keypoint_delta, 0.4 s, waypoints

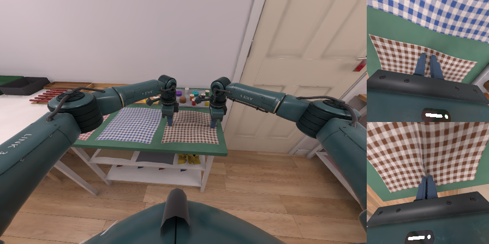R 148 422 452, 1 100 0, 6 0 100, 2. L -67 420 471, -1 100 0, 7 0 100, 13. Base. Camera 435, 0 66 75, 100 0 0

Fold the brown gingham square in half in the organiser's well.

R502503500497499496498499505 L500497501505499539498499460
